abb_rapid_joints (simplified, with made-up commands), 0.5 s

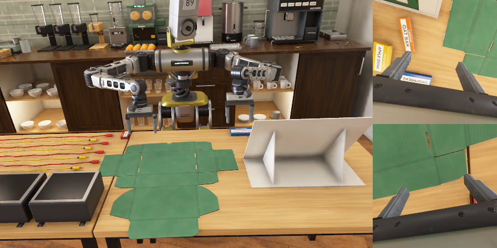R joints 85 49 -88 111 -102 85 -118, 447 -189 89, 17 0 -99, 1 -100 0, 110. L joints 78 53 -67 103 78 -97 46, 480 255 146, 17 0 -98, 0 -100 0, 90. Torso joints 362. Base. Camera 1588 48 702, -89 -2 -46, -1 100 -4
T_ROB_R: MoveAbsJ [85.4,49.3,-88.5,111.1,-101.9,84.5,-118.1], v10, fine, tool0;
T_ROB_R: g_MoveTo 110.0;
T_ROB_L: MoveAbsJ [77.8,53.1,-67.3,102.9,78.2,-97.3,46.3], v10, fine, tool0;
T_ROB_L: g_MoveTo 90.0;
Set_torso [361.9];
Set_base [0.0,0.0,0.0];

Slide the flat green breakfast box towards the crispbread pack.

T_ROB_R: MoveAbsJ [88.3,23.7,-87.0,81.8,-101.2,85.8,-123.1], v300, fine, tool0;
T_ROB_L: MoveAbsJ [77.8,53.1,-67.3,102.9,78.2,-97.2,46.3], v10, fine, tool0;
Set_base [0.0,0.1,0.0];
